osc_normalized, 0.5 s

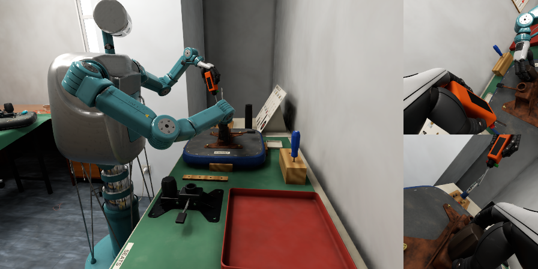R 527 91 132, 4 33 -94, 12 94 33, 49, tips 15 12 124, 24 75 125, 7 75 125. L 475 353 344, 20 -15 -97, -80 55 -25, 36, tips 15 -22 124, 21 -72 126, 4 -73 125. Base. Camera 481 -987 492, -5 95 -32, 100 4 -5

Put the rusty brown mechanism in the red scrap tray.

[0.003, -0.002, 0.122, 0.000, 0.000, 0.000, 0.30, 0.000, 0.000, 0.000, 0.000, 0.000, 0.000, 0.000, 0.000, 0.000, 0.000, 0.000, 0.000, 0.000, 0.000, 0.000, 0.56, 0.000, 0.000, 0.000, 0.000, 0.000, 0.000, 0.000, 0.000, 0.000, 0.000, 0.000, 0.000]
